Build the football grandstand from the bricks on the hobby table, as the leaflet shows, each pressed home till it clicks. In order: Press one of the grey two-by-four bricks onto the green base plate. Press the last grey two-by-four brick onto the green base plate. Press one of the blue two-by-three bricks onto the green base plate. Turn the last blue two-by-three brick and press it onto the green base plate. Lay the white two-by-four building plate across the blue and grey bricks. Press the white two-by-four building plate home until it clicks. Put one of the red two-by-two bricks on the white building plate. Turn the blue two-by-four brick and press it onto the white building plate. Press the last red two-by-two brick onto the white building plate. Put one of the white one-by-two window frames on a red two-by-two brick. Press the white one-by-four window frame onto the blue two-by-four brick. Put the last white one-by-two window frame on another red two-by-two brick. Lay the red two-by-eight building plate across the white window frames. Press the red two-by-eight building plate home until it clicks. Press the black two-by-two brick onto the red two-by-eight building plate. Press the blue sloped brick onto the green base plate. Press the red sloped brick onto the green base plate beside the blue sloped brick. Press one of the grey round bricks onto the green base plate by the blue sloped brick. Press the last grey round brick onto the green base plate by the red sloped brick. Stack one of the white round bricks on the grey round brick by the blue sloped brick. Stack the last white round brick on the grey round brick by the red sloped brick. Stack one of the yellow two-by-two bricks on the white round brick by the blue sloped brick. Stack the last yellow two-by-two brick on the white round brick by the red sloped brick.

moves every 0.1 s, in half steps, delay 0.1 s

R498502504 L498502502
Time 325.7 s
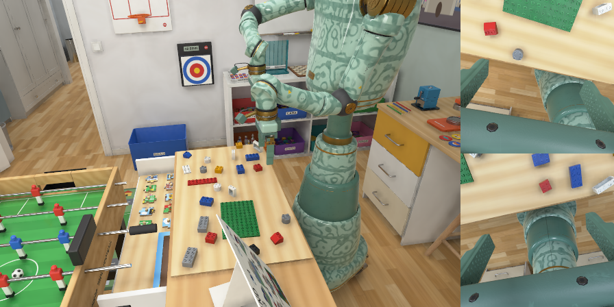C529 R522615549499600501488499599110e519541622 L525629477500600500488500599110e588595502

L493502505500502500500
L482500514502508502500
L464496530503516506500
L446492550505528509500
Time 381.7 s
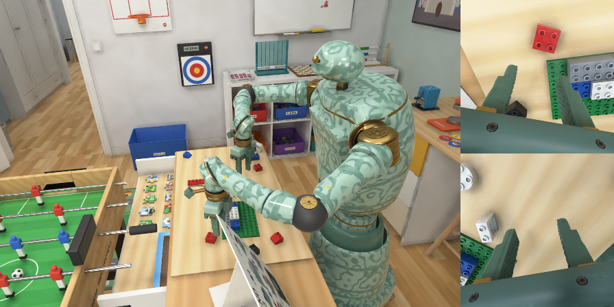C529 R508678531498600500557501582047e520617605 L481680447501600500531500595047e540630407

R526500610502450498500 L481516508
R526498610502450500500
R525498612502450500500
R526502610502450498500
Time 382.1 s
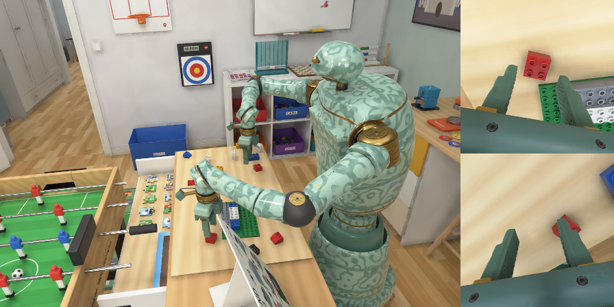C529 R513678552499600500527501596047e530614622 L477683448500600500531500595047e539631410

R524510603502454498500
R522518591502460500500
R514524566502472500500
R510524539502484500500
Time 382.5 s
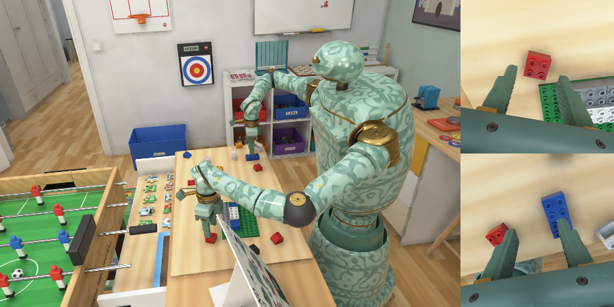C529 R518680574499600500493500600047e550613638 L477683448500600500531500595047e539631409

R504514519502492500500
hold
hold
hold
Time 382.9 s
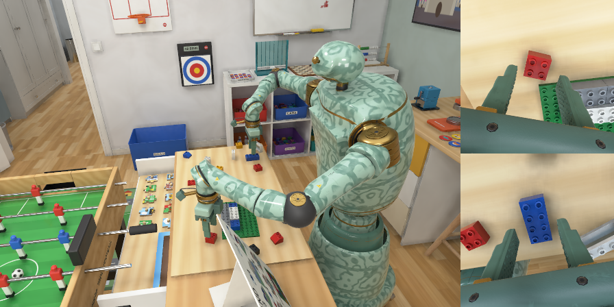C529 R519683579499600500485500599047e555613641 L477683448500600500531500595047e539631409

L500512500500502500500
R502500500 L500526500
L500532500
L500532500
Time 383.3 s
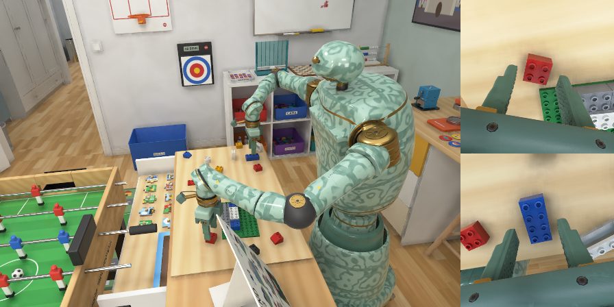C529 R520683579499600500485499599047e555613641 L477688448500600500531500595047e540634410

L500524500
L500510500
hold
hold
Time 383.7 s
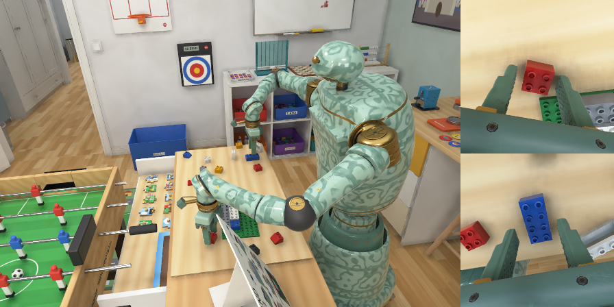C529 R520683579499600500485499599047e555613641 L477691448500600500532500595047e540636411

L502500500500502500460
L502500500500502500460
L500498500500500500460
L500498500500500500490
L502500500500500500490
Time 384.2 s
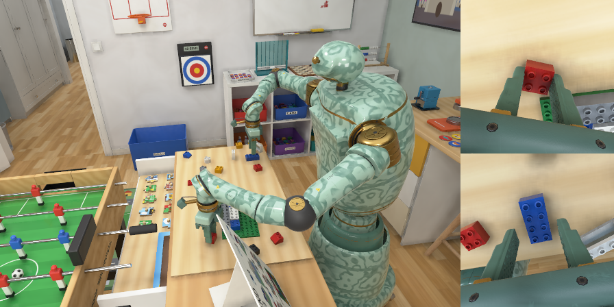C529 R520683579499600500485499599047e555613641 L477692448500600500532500595030e540636411

L502500500500500500490
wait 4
L502480500
L504460504500496500500
L516438516500484500500
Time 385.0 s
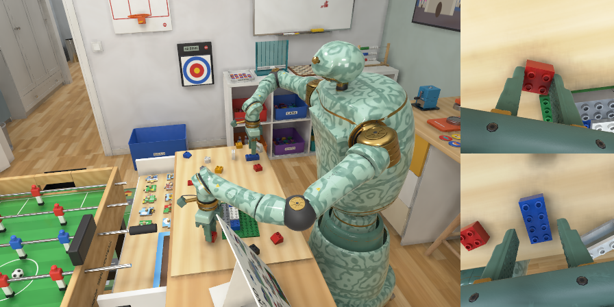C529 R519683579499600500485499599047e555613641 L477689448500600500532500595030e540635410

L533424530500472500500
L549440544500460500500
L557468551500454498500
L542496539500464498500e500496498
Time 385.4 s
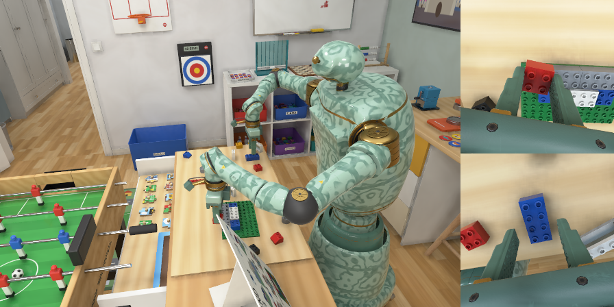C529 R520683579499600500485499599047e555613641 L487675457499600500504500600030e539625407

L524514523502480498500
L511526509502490498500
L504524502
L502514502500500500500
